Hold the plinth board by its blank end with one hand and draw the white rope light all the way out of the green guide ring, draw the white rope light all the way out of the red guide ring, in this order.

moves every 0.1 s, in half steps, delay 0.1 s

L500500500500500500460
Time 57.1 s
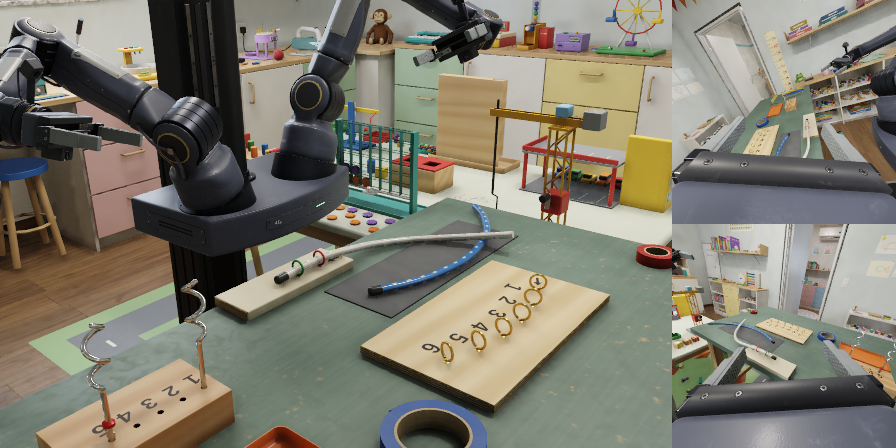C522 R420558490596514477480480404110e355531579 L554537576448507415425544550110e524497661

R509504494499496504500 L489506487503500500460
R523510485500488510500 L474514464511500498460
R537518475500482514500 L457524440517500497500
R545524468499478519500 L446532427522498496460
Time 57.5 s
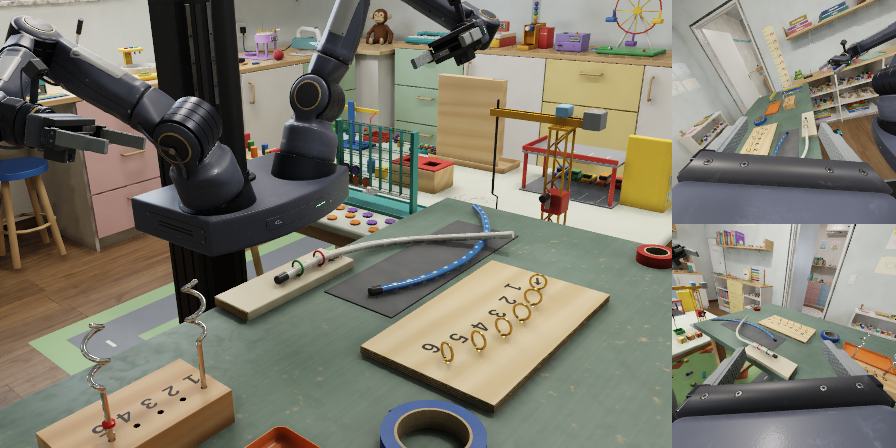C522 R424560487597520484488479403110e355529571 L549540570448513416425541552087e523496660

R550526467499476522500 L441536421522498496460
R550528467498476523500 L441538421522498496469
R550530467498476523500 L443540422522498496500
R549532469498476523500 L441542421525498496500
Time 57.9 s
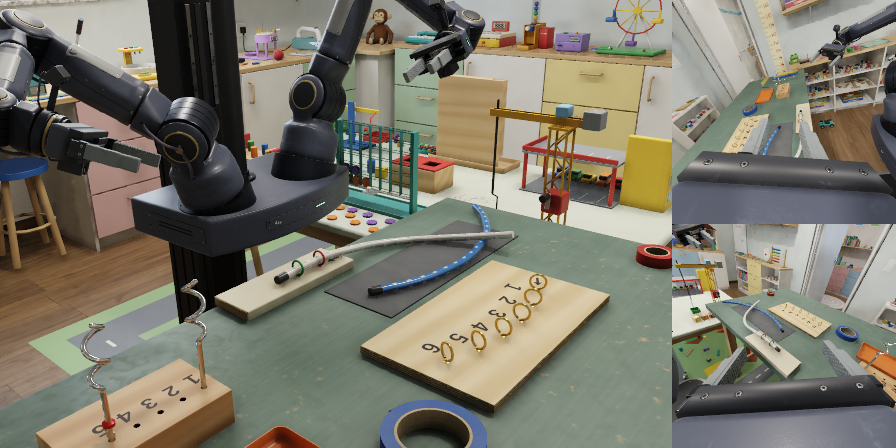C522 R435566480594535500509477403110e359525553 L537547553449527418426534558042e524496656

R549532469499474522500 L443546422525498496500
R548534470499476522500 L441548424523500495500
R547536472499476522500 L445550426522498496500
R543538474498476523500 L445552429522498496500
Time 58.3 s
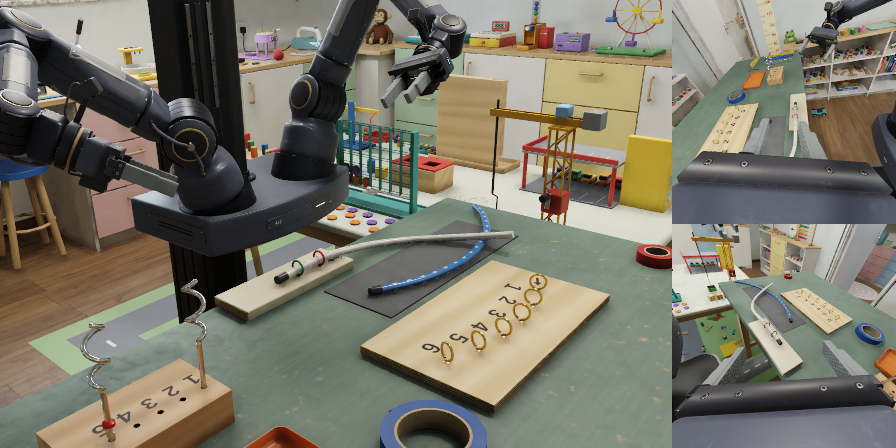C522 R445573474586549516529480407110e366525534 L525558536450542424426525563042e527497645

R543540474498476523500 L446556432522498496500
R543542477498476523500 L446560434523498495500
R541546480498476520500 L449564437523498495500
R539550483498476520500 L450568440522498496500
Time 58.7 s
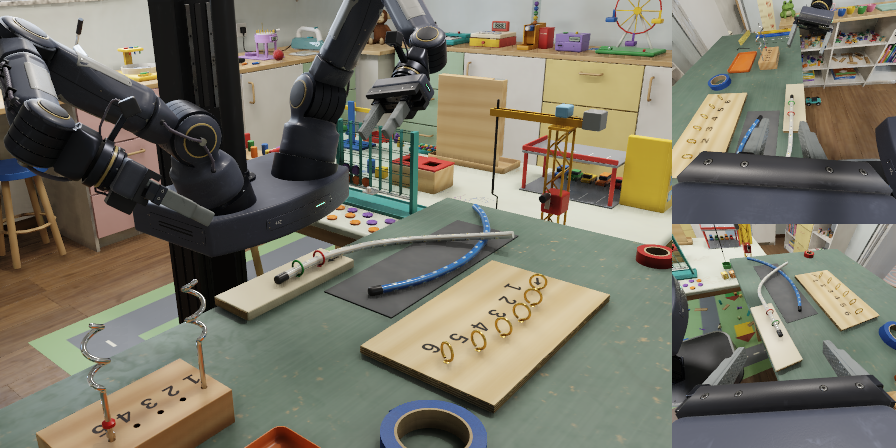C522 R453581469575560528546484413110e372527522 L516568524452554431426518565042e528498633

R535554488498476523500 L453574442524498497500
R533556492498474523500 L454578447524500497500
R527558497499476522500 L461580455522500496500
R522558503498476520500 L465584463521498495500
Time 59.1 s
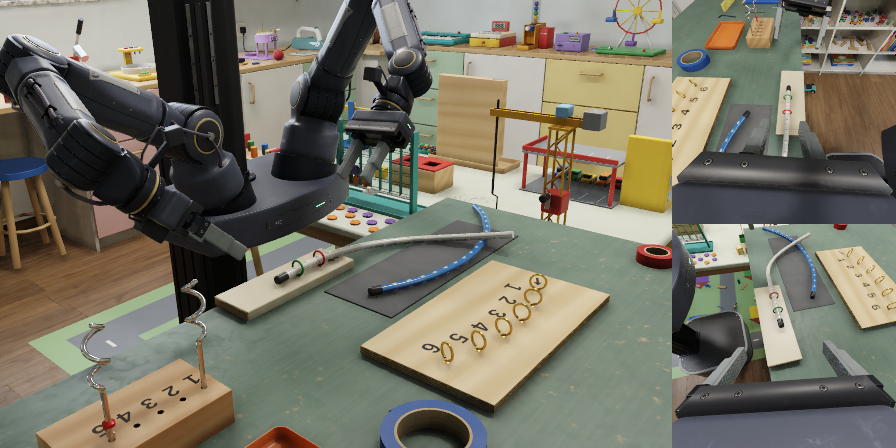C522 R461595466556572541565493424110e384535505 L506586510453567442426506567042e525505610

R514552508497480518500 L473576473518498496500
R510544510498482516500 L478566482515498496500
R504532508499488512500 L487546491511500498500
L495520497
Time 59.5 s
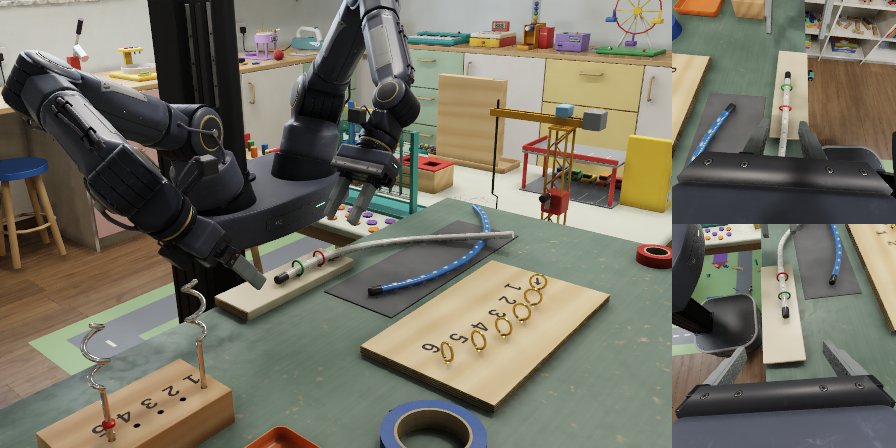C522 R463604467543577547574500433110e389538500 L501600505455574450426501567042e521509600

R499500504
hold
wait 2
L499498504
R499496504 L501496506
